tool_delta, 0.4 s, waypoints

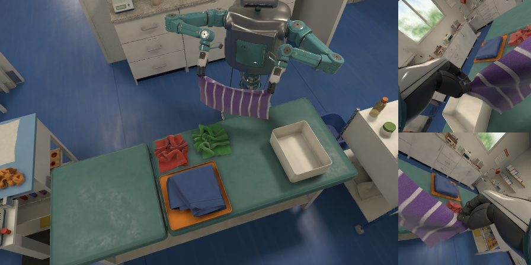R -57 1176 1173, -6 99 -14, -36 -15 -92, 0, tips 14 50 120, 23 47 122, 3 58 125. L 323 1176 1023, -6 99 -14, 37 15 92, 0, tips 17 -44 123, 23 -58 126, 3 -53 124. Base. Camera 2253, -6 84 54, 100 7 0

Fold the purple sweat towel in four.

R499500500500500500500t505518490i496490494m502489495 L500500500500500500500t502473486i497522489m501507497 B466444626
